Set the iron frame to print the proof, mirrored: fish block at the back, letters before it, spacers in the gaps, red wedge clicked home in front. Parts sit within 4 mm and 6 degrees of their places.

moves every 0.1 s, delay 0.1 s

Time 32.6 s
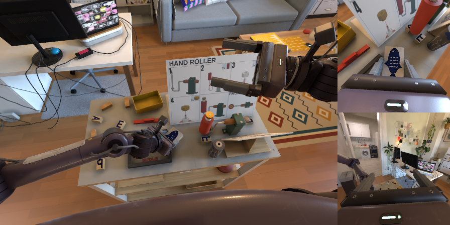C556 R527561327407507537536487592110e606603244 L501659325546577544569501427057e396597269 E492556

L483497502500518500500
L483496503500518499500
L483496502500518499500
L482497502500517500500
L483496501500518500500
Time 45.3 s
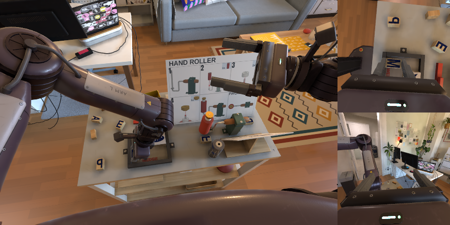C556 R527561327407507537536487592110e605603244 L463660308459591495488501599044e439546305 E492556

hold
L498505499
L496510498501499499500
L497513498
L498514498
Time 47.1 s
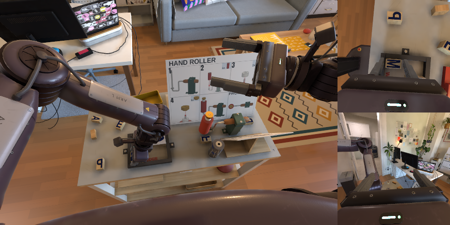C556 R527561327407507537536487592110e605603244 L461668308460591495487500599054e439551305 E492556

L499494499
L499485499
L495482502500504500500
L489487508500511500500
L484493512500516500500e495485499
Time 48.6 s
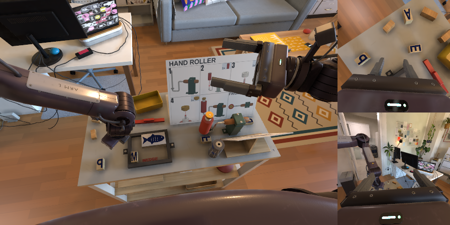C556 R527561326407507537536487592110e605603244 L442660326467591523557500582054e415544300 E492556

L483498513500518500500e471501485
L483498514501518500500e470503483
L484497514501518500500e471504482
L484497513500518500500e472504480
L484498513500518499500e474502480
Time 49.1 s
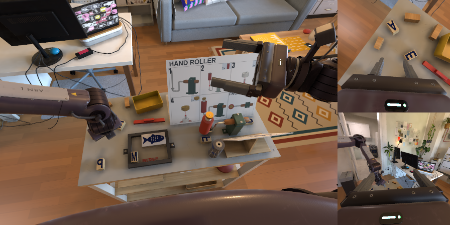C556 R527561327407507537536487592110e606603243 L433659335476591533581500558054e399545292 E492556

L484498513500518499500e476502480
L483497513500518500500e478504480
L484498512501518500500e479507480
L485497512501518500500e482506481
L484497513500518500500e485506483
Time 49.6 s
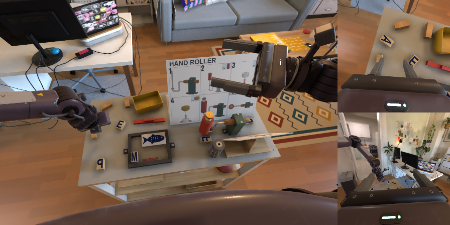C556 R527561327407507537536487592110e606603243 L424658342489591539596500528054e386547281 E492556

L484497513500518500500e487507483
L485497512500518500500e489508485
L485498512500518500500e492508488
L485500512500517500500e494507492
L487502513500515500500e499507498
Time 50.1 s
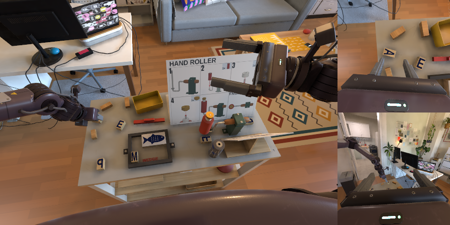C556 R527561327407507537536487592110e606603244 L416657350502592540600500493054e379550272 E492556

L491507512500512500500e502506503
L496511509500507500500e506506509
L499509505e506504509
L500504501501501500500
hold
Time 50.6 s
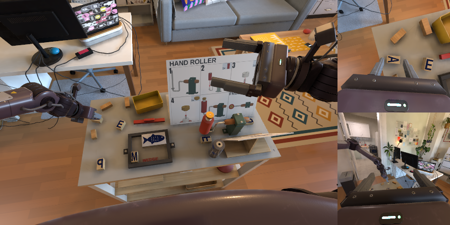C556 R527561327407507537536487592110e606603243 L413661355509592539598500478054e380553273 E492556

hold
L500499499
hold
hold
hold
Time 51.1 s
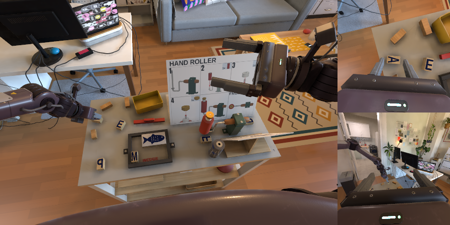C556 R527561327407507537536487592110e606603244 L413661356509591539598500478054e380553273 E492556

hold
L501498499
hold
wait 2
L500506499500500500503
L500512499
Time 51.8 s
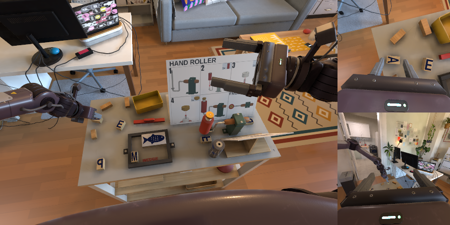C556 R527561327407507537536487592110e606603244 L413661356509591539598500478054e380553273 E492556

L501514501
L502513503
L501510503
L501507502
hold
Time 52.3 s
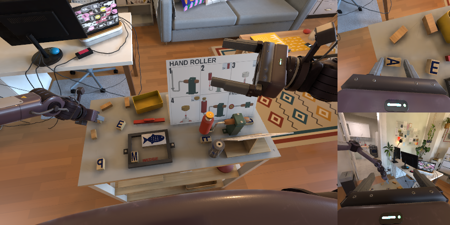C556 R527561327407507537536487592110e606603243 L413668357509592539598500478057e382557276 E492556

hold
hold
L500500499
L500500499500500500460
L500499499500500500460
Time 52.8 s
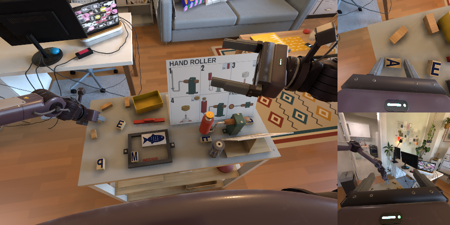C556 R527561326407507537536487592110e606603244 L413669357509592539598500478057e382558276 E492556

L500499499500500500460
hold
hold
L500499499500500500460
L500498498500499500490
L500489494501499500490
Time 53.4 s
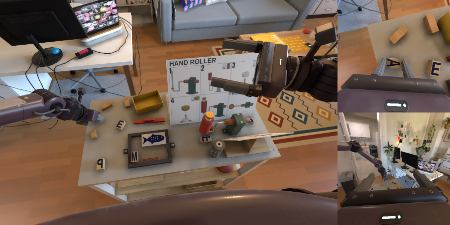C556 R527561327407507537536487592110e606603244 L413669357509592539598500478044e383558276 E492556

L501481490501497500490
L508483486500491500500
L515489484499485500500
L518493484500482500500
L519495485500482500500
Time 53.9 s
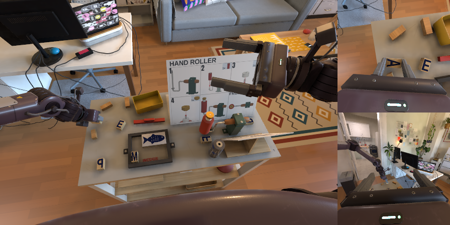C556 R527561326407507537536487592110e606603244 L417662352504591540600500492044e380555273 E492556

L519497485500482500500
L519497485500481500500e510504513
L519497485500481500500e512503516
L519497484500481500500
L519497484500481500500
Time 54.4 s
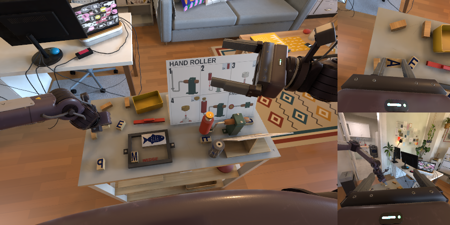C556 R527561327407507537536487592110e606603244 L427661344489591539596499528044e383557277 E492556

L519497484500481500500
L519497484499481500500
L519497484499481501500
L519497484500481501500e526506522
L519497483500481500500e530495524
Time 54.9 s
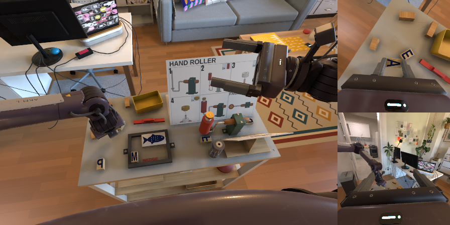C556 R527561327407507537536487592110e606603243 L438659335476592532580500560044e393562286 E492556

L519496484500481500500e532491524
L519497484500481500500e534490522
L519497483500481500500e535488520
L519497483500480500500e536487518
L519497483500480500500e533490514
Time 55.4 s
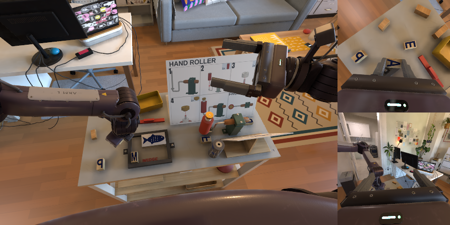C556 R527561327407507537536487592110e605604243 L448658326466591522554500584044e410558298 E492556

L520496483500481500500e532488512
L519497483500482500500e532486510
L519497482499481500500e530488508
L520496483499481499500e527489504
Re500499501 L520498483500481499500e527491504
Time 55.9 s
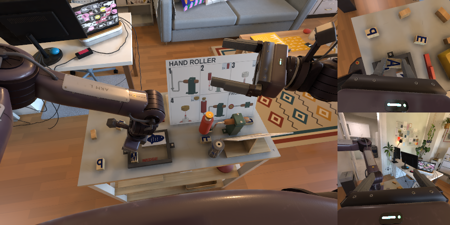C556 R527561327407507537536487592110e605603244 L459656317460591508519500598044e428550304 E492556

L519500484500482500500e525493503
L516504485500485500500e523498501
L511510490500490500500e518501501
L505513495500495500500e514501501
L501508497500498499500e512497499
